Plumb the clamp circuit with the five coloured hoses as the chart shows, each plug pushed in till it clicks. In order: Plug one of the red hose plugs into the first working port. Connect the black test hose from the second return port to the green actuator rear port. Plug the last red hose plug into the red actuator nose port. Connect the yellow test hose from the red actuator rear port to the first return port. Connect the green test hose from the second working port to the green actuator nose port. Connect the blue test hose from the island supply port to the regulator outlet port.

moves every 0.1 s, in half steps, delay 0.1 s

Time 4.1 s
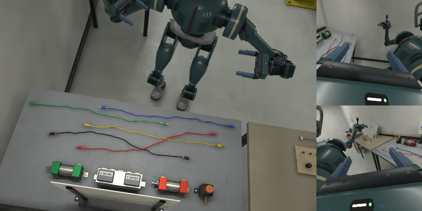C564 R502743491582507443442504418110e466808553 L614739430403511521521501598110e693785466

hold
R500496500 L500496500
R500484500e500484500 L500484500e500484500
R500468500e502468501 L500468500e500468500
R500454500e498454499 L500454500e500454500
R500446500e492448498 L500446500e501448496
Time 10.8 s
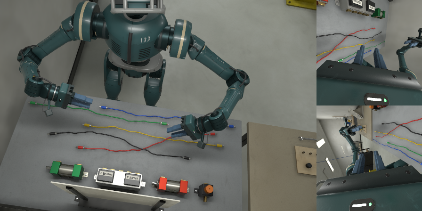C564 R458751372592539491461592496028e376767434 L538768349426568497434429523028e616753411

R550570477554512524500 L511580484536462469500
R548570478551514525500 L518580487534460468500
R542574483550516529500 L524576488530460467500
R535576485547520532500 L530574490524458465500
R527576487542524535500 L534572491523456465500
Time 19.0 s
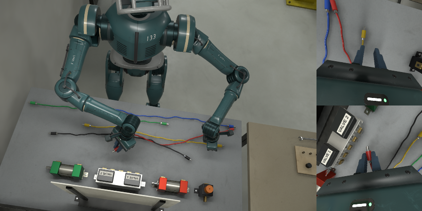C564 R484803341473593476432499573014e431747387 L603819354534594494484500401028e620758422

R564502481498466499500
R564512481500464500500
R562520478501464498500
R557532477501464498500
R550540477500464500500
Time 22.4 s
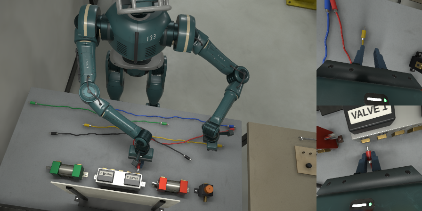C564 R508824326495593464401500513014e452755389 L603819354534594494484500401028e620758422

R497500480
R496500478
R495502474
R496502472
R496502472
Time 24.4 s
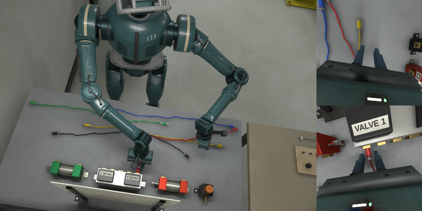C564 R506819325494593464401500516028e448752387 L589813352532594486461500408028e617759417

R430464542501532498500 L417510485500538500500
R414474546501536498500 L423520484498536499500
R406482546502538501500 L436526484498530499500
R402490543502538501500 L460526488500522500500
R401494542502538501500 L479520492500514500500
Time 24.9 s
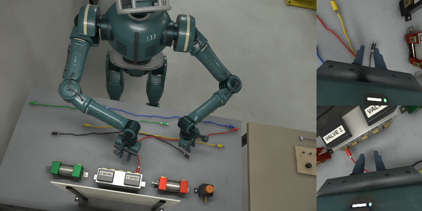C564 R485811336485593467410501544028e425749388 L570817348527593476434500425028e610764411

R398498544502540501500 L493510496
R401500542502540501500 L496504499500502500500
R401502542502538501500
R401504542502538501500
R401506540502538501500e428494540
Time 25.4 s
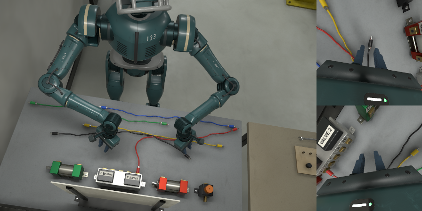C564 R459811347475594475431500572028e405750396 L568819347526593475431500428028e609764410

R401506540502538501500
R401506540500538500500
R403510541501538498500
R403512541501538498500
R404514539502536501500
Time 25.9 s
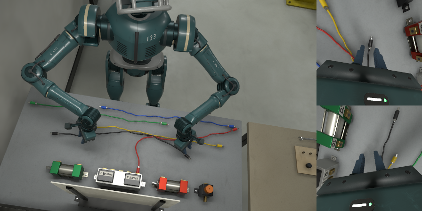C564 R433813358469594486460501592028e387749410 L568819347526593475431500428028e609764410

R404518539502536501500
R407520536500536500500
R416524532500534500500
R430526526500528500500
R453520518500520500500e486494521
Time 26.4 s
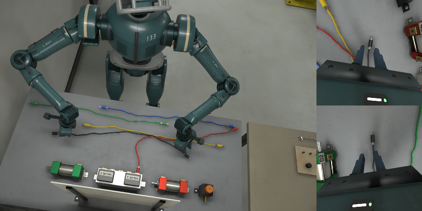C564 R408818367467594497492500600028e377749423 L568819347526593475431500428028e609764410

R474514509500512500500
R489506503
hold
hold
hold
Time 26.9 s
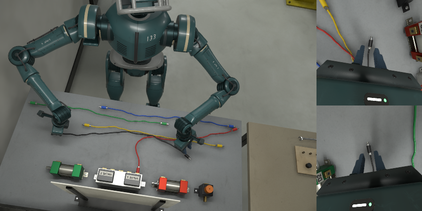C564 R403821369467594500499500600028e375748425 L568819347526593475431500428028e609764410

R498514499 L501514496500498500500
R494528498500502500500 L502528492
R490542499 L505544489500496500500
R486548498 L506552485500494500500
R487544501 L506548487
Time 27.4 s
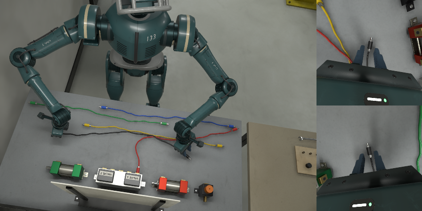C564 R401829368467594500500500600028e376751424 L569828345527593476433500426028e607767410

R490532499 L507536491500498500500
R494518500 L506524493
R496510499 L503516497
L501508498
hold
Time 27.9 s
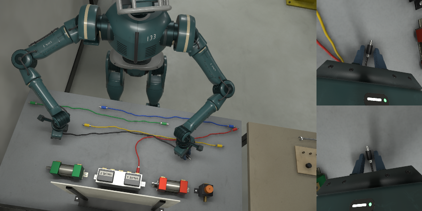C564 R400833368467594500500500600028e377753424 L570833343527593476434500425027e606769410

L502504501500500500500
R498504499500500500473 L502504501500500500473
hold
L501504498
hold
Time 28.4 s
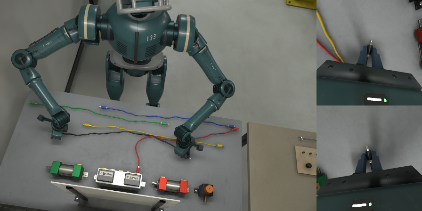C564 R400833368467594500500500600014e377753424 L570833343527593476434500425014e606769410

hold
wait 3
R498494499 L501494498
R499482498 L499482498
R501462496500496500500 L497462497500502500500
R504446495500490500500 L494446498500504500500
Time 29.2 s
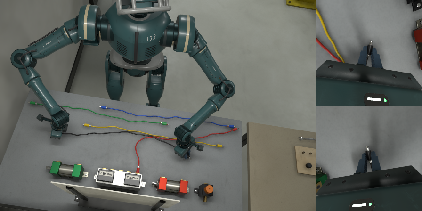C564 R400830368467594499499500600014e376751425 L570830343527593476434500425013e606768409

R506440487500480500500 L490438493500510500500e507470490
R507442481502472501500 L480438490500514500500
R513444477502466501500 L468438489500518500500
R518446472500464500500 L455440489500522500500
R527452470500462500500 L441444489500524500500
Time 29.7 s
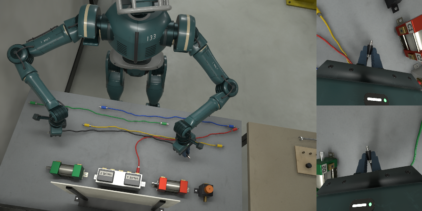C564 R403814363468594491474500596014e375746425 L563813340523593472424500435013e606762406

R535458471500462500500 L427448492500526500500
R542462470500462500500 L415452492500528500500
R544470471500462500500 L406458494500528500500
R550478471501464498500e516488471 L397466496500530500500
R552486469501464498500 L395472497500530500500
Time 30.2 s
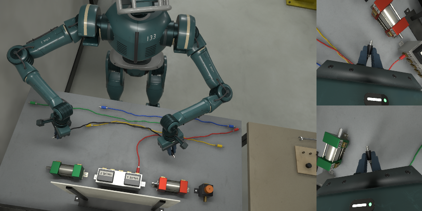C564 R414805355473594481442500581014e377743420 L540801339516593467410500457013e595760396

R554494470500464500500 L391480496500532500500
R554504472500464500500 L389488495499532502500
R554512472500464500500 L391498496499530502500
R552520471500462500500 L395506497500530500500
R549528473500462500500 L401516497500528500500
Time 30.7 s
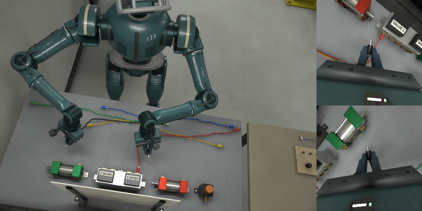C564 R428806347481594473418500557014e383744412 L511799337506593464401500484013e575759387

R545536475501462498500 L412524494499526502500
R538542477499462498500 L426534491499524502500
R531548480498462499500 L438542493500522500500
R522552481500464500500 L455546491500520500500
R515550484500468500500 L469546491499518502500
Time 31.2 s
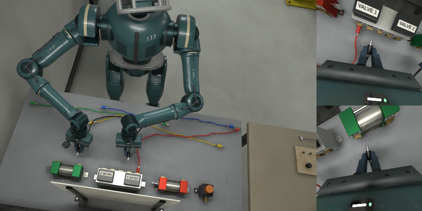C564 R437818341492594468403500525014e388749409 L492808335498593464400501506013e561761385

R510536488498476499500 L484536491499512502500
R506524493500484500500 L491524495500506500500
R501512496500492500500 L496510499500502500500
hold
L500500500
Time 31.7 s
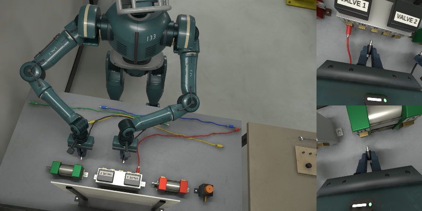C564 R439824339496594467401500512014e389752408 L490814334496593464401500512013e560763386

hold
hold
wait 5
R500500494
R500500485
R500500479
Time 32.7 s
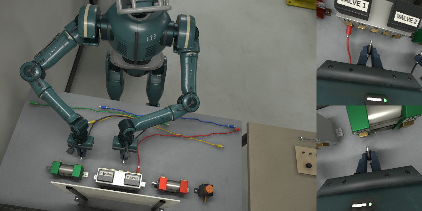C564 R439824339496594467401500513014e390752408 L490814334496593464401500512013e559763386

R498500477
R498498477
R498498479
R498500479
R498500479e512494489
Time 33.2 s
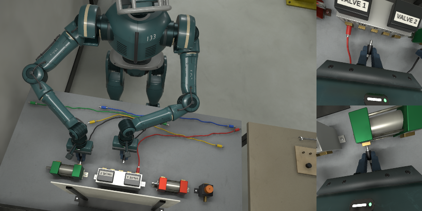C564 R438824333496595468401500513014e393752405 L490814334496593464401500512013e559763386

R496500470
R494502463
R496502472
R496502476
R497502480
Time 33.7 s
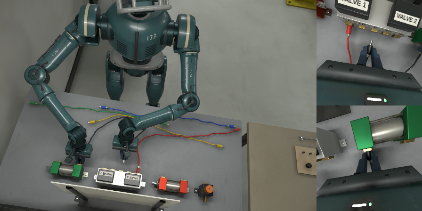C564 R438824330496595469401500513014e395751403 L490814335496593464401500512013e559763386

R498502487
R500502494
R500502500
R501502502
hold
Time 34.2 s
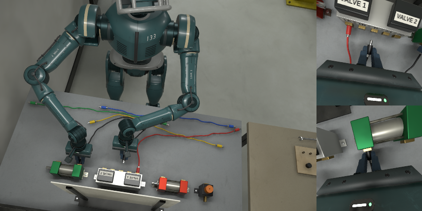C564 R438824330496594467401500513014e394751404 L490814334496593464401500512013e560763386

hold
hold
hold
R501502502502500501514
hold
R500500500500500500500
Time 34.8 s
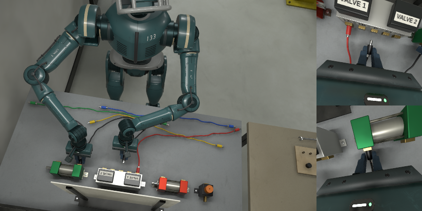C564 R438824331496594467401500513027e394752404 L490814334496593464401500512013e559763386

hold
R500498500
R499492502
R495480509
R489468516 L498500501
R476460526 L484502504
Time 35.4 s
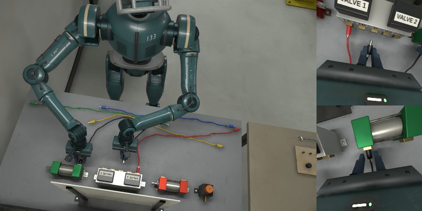C564 R438821332496594467401500513028e392750406 L490814334495593464401500512013e559763386

R457454535 L465506507
R438458543 L445512509
R427468546 L430520511
R430476542 L428530511
R438482534 L438536507
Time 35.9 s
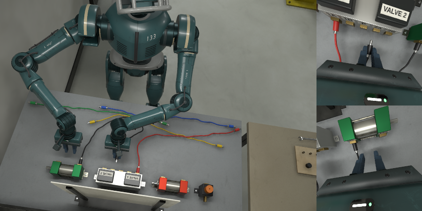C564 R423811342496594467401500513028e378744419 L477817336496593465401500512013e545764387

R456490523 L455532504
R475496514 L477522502
R490498505 L492514500
hold
R498500499
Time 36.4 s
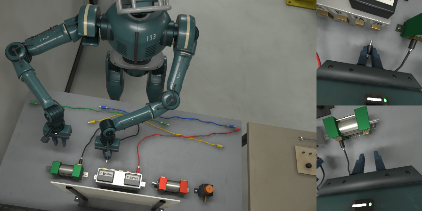C564 R415809347496594467401500513028e374743425 L469824337496593464401500512013e538765390

L500500500
hold
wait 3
L498500493
L498500487
L495500482
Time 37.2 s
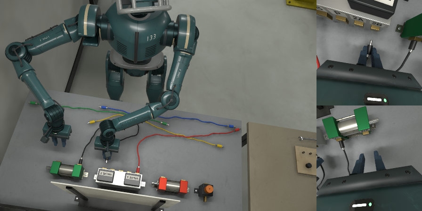C564 R415809347496594467401500513028e374743425 L468824335496593464401500512013e537765390

L493500479
L494500477
L498500479
L497498480
L497498480
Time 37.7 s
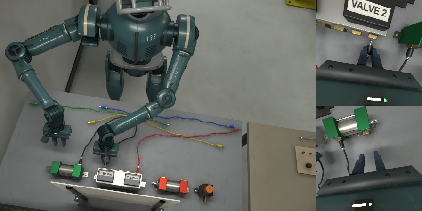C564 R415809347496594467401500513028e374743425 L467824330496593464401500512013e532763390

L497500480
L496500478
L495500474
L496500472
L496500472
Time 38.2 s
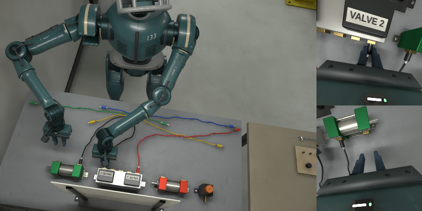C564 R415809347496594467401500513028e374743425 L467824326496594466401500512013e525760392

hold
L499500483
L499500489
L499500496
L499500502
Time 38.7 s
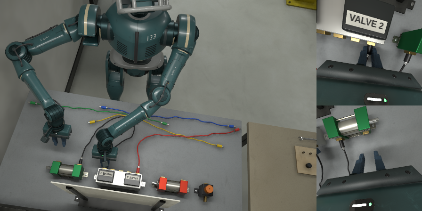C564 R415809347496594467401500513028e374743425 L467824326496594465401500512013e527761391

L499500504
hold
hold
R502492507500504500500 L499500502500502500514
R506486514500512500500 L499498504
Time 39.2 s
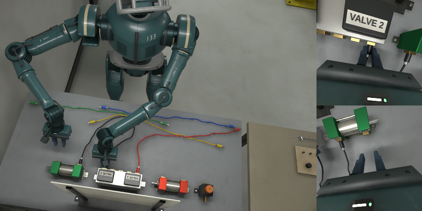C564 R415808347495594467401500514028e374743425 L467824326496593464401500512014e529761391

R516478525500522500500 L500492506500500500500
R526476534500530500500e498488499 L506484508500498500500
R535482543500534500500 L521470514500492500500
R543490548500538500500 L537460523500486500500
R546500551500538500500 L562460530500478500500
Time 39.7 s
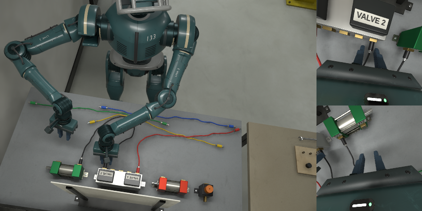C564 R422804357487594469408500540028e375741424 L471818330497593464400500507027e537761388

R546506551500538500500 L584466532500470500500
R546512551500538500500 L601476533502464501500
R546514549500538500500 L605486534502464499500
R546518549501538498500 L609492533502464499500
R544520548501538498500 L610494531502464501500
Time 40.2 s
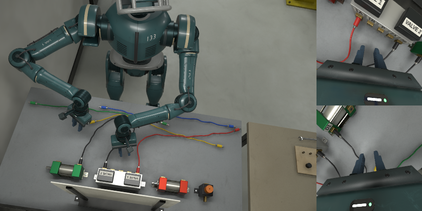C564 R434807370477594476428500569028e380746417 L496812339508593465403500478027e561764387

R544524548500538500500e533520464 L610496531500462500500
R545528546502538501500 L610498531501462498500
R541532545502538501500 L610498531502464499500
R537536544501538498500 L610500531502464499500e584490526
R531538538500536500500 L612502532502462499500e584484528
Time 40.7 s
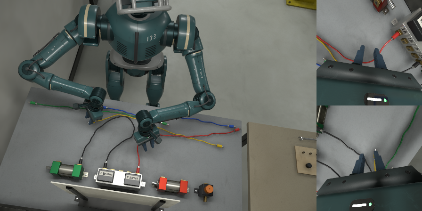C564 R445814383471594485456500590028e389753409 L525811348519593469415500447027e584765393

R523538527500530500500 L610500531500464500500
R514530516500522500500 L610502531502464501500
R505518510500512500500 L610502531502464501500
L608504531501464498500
L608504531501464498500
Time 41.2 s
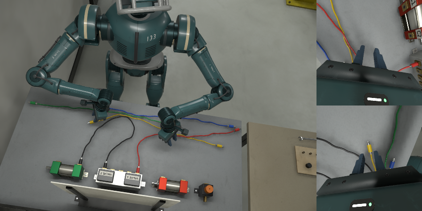C564 R449821387468594491472500596028e393759407 L554811356527593477437499422027e605763405

L606504530502464501500
L608504531502464501500
L608504531500464500500
L607506533500464500500
L605508532501464498500
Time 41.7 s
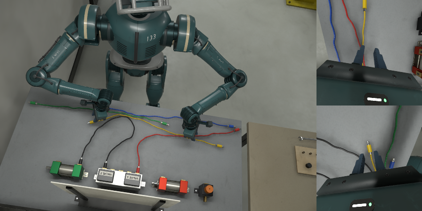C564 R449821387468594491471500596028e393759408 L583812365533594488467499406027e620757421

L606508530501464498500
L606508530500464500500
L606508530500464500500
L605510532500466500500
R500502500 L604512530500466500500
